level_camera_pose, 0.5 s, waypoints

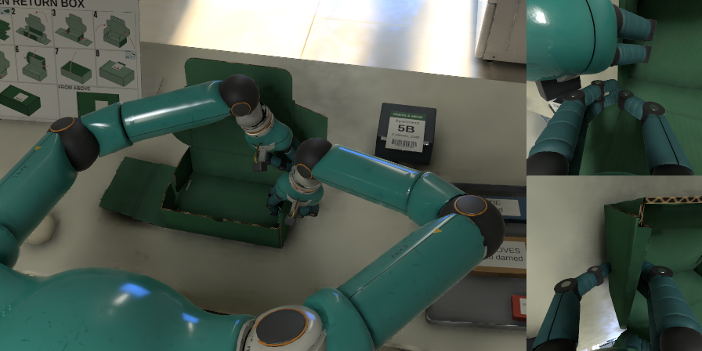R -10 1028 810, -22 94 26, -94 -27 19, 6, tips 0 -12 144, 12 11 146, -12 11 145. L -1 950 859, 36 93 10, -90 32 30, 0, tips 0 2 144, 12 -3 145, -12 -3 146. Base. Camera 1061, -4 75 66, 100 6 0
R498757453478594526406473519006t500500500i500500500m500500500 L500738465536593510410532530000t500500500i500500500m500500500 B500500500

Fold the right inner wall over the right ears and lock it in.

R498758453478594526406473519000t500503499i500498499m500495498 L500743465536593510410532530000t500501500i500499500m500499500
